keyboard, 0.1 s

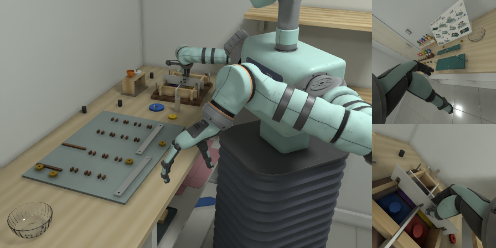R 10 743 1822, -2 100 8, 22 -8 97, 0, tips 14 32 104, 18 45 105, 5 43 106. L 12 466 664, 0 100 0, 91 0 42, 81, tips 13 10 103, 18 -89 104, 3 -90 105. Base. Camera 828, 1 48 88, 100 -2 0

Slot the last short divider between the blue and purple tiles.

R> f2
